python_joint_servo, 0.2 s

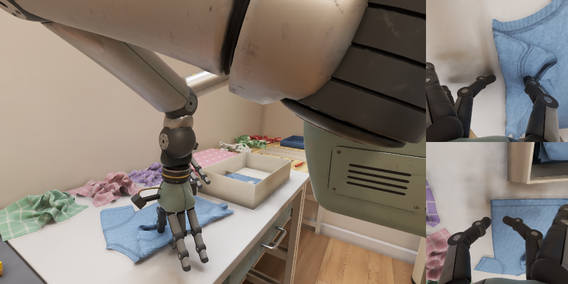R joints 108 17 -127 82 -64 25 -26, 583 -139 49, -8 -1 -100, -100 -1 8, 20, tips 0 -20 145, 23 103 129, 0 18 146, -23 103 129. L joints 109 21 -122 124 -61 -1 -11, 402 90 23, 3 1 -100, 94 -34 3, 52, tips 0 60 147, 23 -103 129, 0 -9 146, -23 -96 134. Torso joints 647. Base. Camera 66 456 352, 54 -82 -19, -83 -55 5
right.servo_j([1.890, 0.296, -2.210, 1.438, -1.110, 0.436, -0.458])
right.gripper.move(0.020)
right.move_thumb(0.000, -0.020, 0.145)
right.move_index(0.023, 0.103, 0.129)
right.move_middle(0.000, 0.018, 0.146)
right.move_ring(-0.023, 0.103, 0.129)
left.servo_j([1.899, 0.360, -2.124, 2.170, -1.060, -0.013, -0.185])
left.gripper.move(0.052)
left.move_thumb(0.000, 0.060, 0.147)
left.move_index(0.023, -0.103, 0.129)
left.move_middle(0.000, -0.009, 0.146)
left.move_ring(-0.023, -0.096, 0.134)
torso.move(0.647)
base.move(0.000, 0.000, 0.000)

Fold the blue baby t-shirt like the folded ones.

right.move_index(0.023, 0.102, 0.130)
right.move_ring(-0.023, 0.102, 0.129)
left.gripper.move(0.057)
left.move_thumb(0.000, 0.065, 0.146)
left.move_middle(0.000, -0.009, 0.147)
left.move_ring(-0.023, -0.101, 0.130)
